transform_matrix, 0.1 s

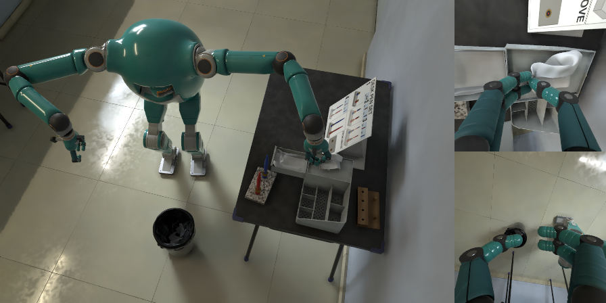R 425 -303 765, 0 0 -100, -99 -13 0, 21, tips 0 -20 129, 12 19 130, -12 18 130. L 457 698 864, 5 25 -97, 18 95 25, 0, tips 0 6 144, 12 -6 146, -12 -4 145. Base. Camera 1233 430 2178, -52 -6 -85, -8 100 -2
right matrix: 0.127 -0.992 0.000 0.425 -0.992 -0.127 -0.004 -0.303 0.004 0.001 -1.000 0.765; gripper: 0.021; thumb: 0.000 -0.020 0.129; index: 0.012 0.019 0.130; middle: -0.012 0.018 0.130
left matrix: -0.983 0.180 0.046 0.457 0.186 0.951 0.245 0.698 0.000 0.250 -0.968 0.864; gripper: 0.000; thumb: 0.000 0.006 0.144; index: 0.012 -0.006 0.146; middle: -0.012 -0.004 0.145
base: 0.000 0.000 0.000

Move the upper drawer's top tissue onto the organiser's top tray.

right matrix: 0.127 -0.992 0.000 0.425 -0.992 -0.127 -0.004 -0.302 0.004 0.001 -1.000 0.766
left matrix: -0.983 0.180 0.044 0.456 0.186 0.954 0.234 0.696 0.000 0.238 -0.971 0.860; thumb: 0.000 0.002 0.142; index: 0.012 -0.001 0.144; middle: -0.012 -0.002 0.143
